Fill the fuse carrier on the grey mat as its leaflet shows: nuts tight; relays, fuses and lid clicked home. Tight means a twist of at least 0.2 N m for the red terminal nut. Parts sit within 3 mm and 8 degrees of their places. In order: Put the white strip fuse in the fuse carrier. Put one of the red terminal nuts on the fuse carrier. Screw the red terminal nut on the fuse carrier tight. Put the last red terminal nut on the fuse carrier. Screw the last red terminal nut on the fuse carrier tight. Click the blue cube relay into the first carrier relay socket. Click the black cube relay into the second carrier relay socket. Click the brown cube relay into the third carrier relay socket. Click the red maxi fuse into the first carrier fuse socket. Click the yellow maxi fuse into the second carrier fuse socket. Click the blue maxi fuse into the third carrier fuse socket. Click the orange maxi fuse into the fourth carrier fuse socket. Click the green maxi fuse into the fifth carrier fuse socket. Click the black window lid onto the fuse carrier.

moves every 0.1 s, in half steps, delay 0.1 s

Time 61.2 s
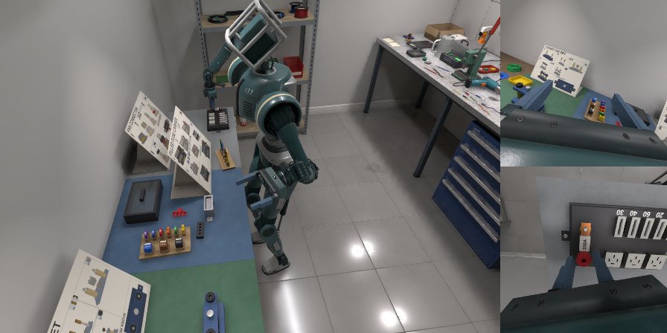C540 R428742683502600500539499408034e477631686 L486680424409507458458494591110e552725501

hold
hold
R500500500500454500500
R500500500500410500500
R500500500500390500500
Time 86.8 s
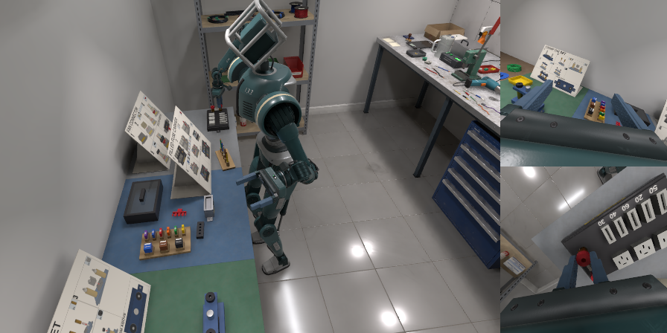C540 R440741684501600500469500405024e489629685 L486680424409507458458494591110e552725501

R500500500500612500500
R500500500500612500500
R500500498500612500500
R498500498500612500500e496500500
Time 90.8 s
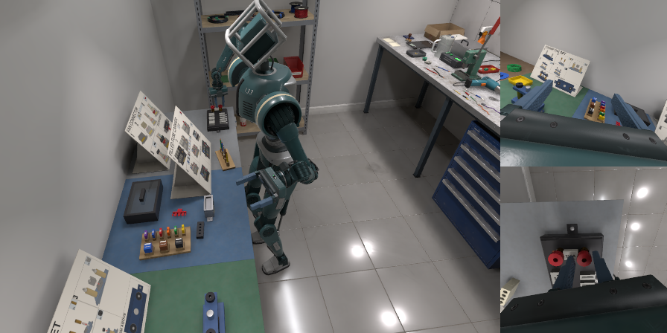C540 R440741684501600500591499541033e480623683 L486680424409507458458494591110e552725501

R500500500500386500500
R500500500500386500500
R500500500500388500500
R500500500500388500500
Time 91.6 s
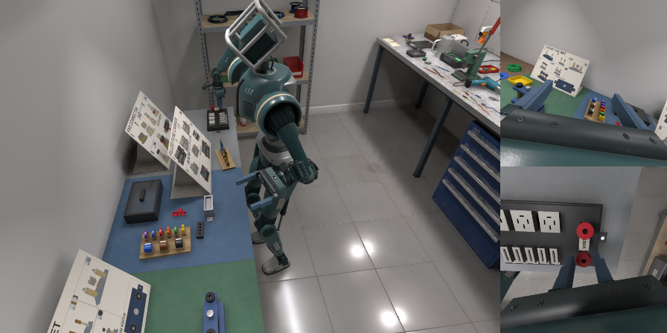C540 R440741684501600500453500588033e485627685 L486680424409507458458494591110e552725501

R500500500500388500500
R500500500500388500500e510508502
R500500500500388500500
R500500500500388500500
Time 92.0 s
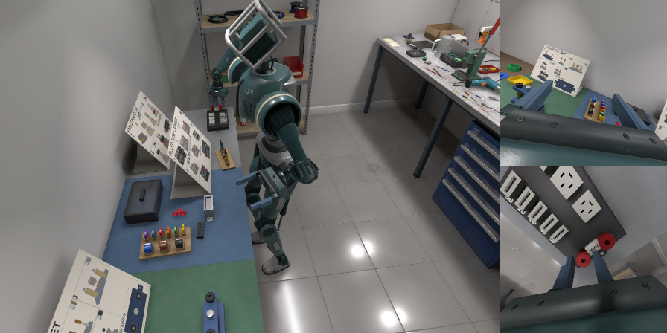C540 R440741684501600500403501526033e486628685 L486680424409507458458494591110e552725501

R500500500500386500500
R500500500500386500500e508508502
R500500502500388498500
R500500502500388498500
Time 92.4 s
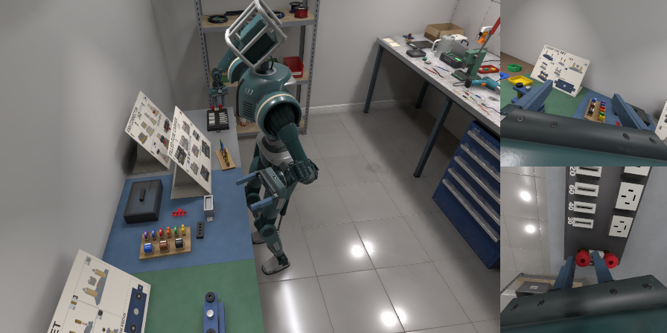C540 R440741684501600500416500447033e488629685 L486680424409507458458494591110e552726501

R500500500500386500500
R500500498500394500500e508506502
R502500500500434500500
R500500500500474500500
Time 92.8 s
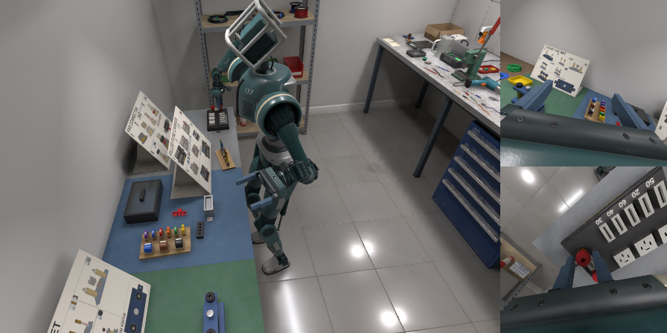C540 R440741684501600500476500403033e489630685 L486680424409507458458494591110e552725501

hold
R500500500500500500485
hold
hold
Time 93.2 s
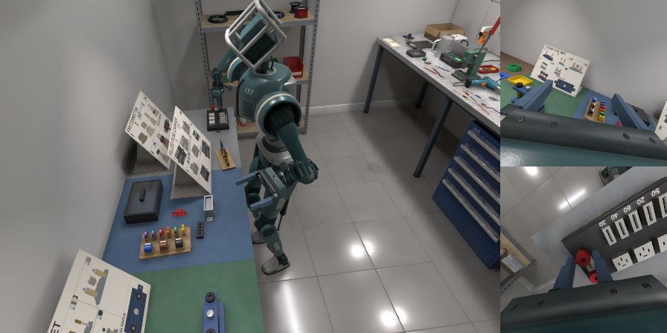C540 R440741684501600500481500402028e489630686 L486680424409507458458494591110e552725501

hold
hold
hold
R500500500500546500500
R500500500500592500500
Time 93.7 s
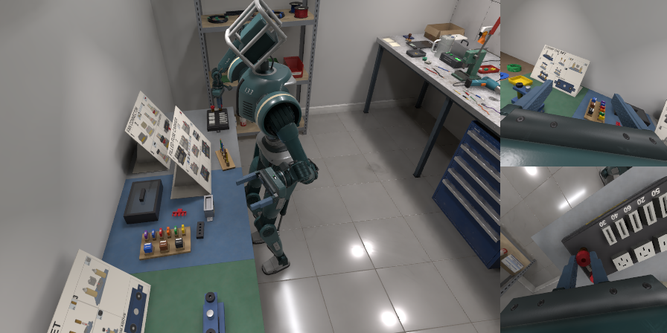C540 R440741684501600500478500402024e489630686 L486680424409507458458494591110e552725501

R500500500500612500500e498500500
R500500500500612500500
R500500498500612500500
R498500498500612500500
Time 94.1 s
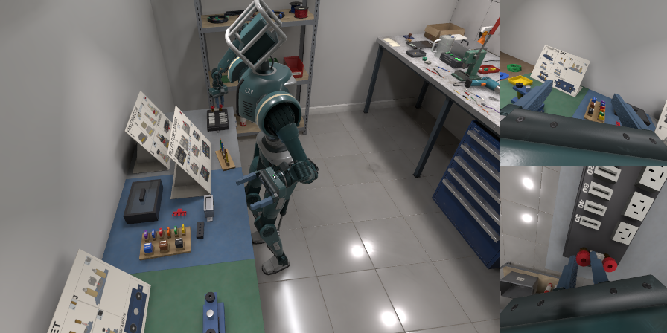C540 R440741684501600500415501448024e489629685 L486680424409507458458494591110e552725501

R498500498500612500500
R498500498500612500500e498500500
R498500498500612500500
R498500498500614500500
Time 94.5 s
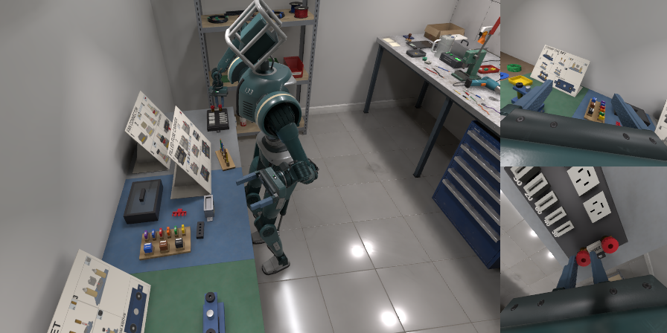C540 R440741684501600500404501526024e487628685 L486680424409507458458494591110e552725501

R498500498500614500500
R498500498500612502500
R498500500500612502500e496496498
R498500500500612500500
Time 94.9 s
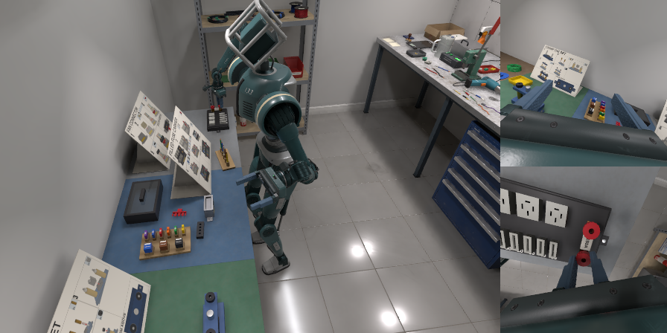C540 R440742684501600500453501588024e485627685 L486680424409507458458494591110e552725501

R498500500500612500500
R498500500500612502500e492494498
R498500500500614502500
R498500500500614500500
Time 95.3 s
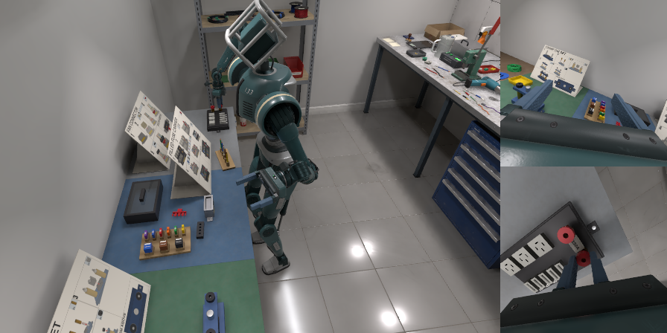C540 R440742684501600500533500595024e484626684 L486680424409507458458494591110e552725501

R498500500500614500500e490496498
R498500500500612500500
R498500500500612500500
R498500500500612500500e488494496
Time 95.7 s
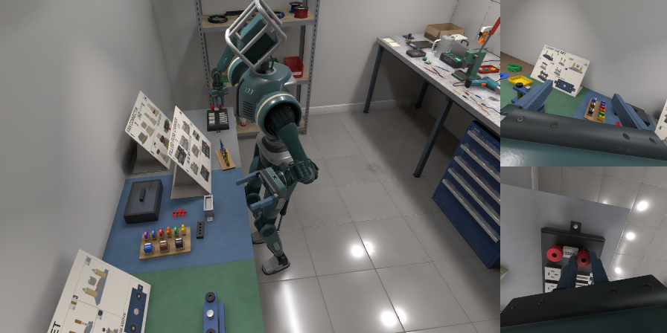C540 R440742684501600500591499540024e482624684 L486680424409507458458494591110e552725501

R498500500500612500500
R498500500500614500500
R498500500500614500500e486492496
R498500500500612500500
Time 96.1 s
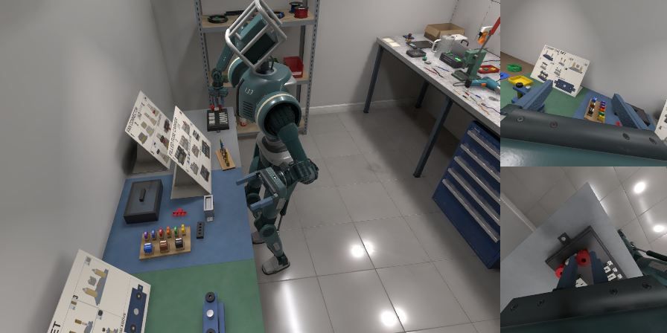C540 R440742684501600500592499461024e479622682 L486680424409507458458494591110e552725501

R498500500500612500500
R498500500500606500510e484492494
R498500500500568500509
hold
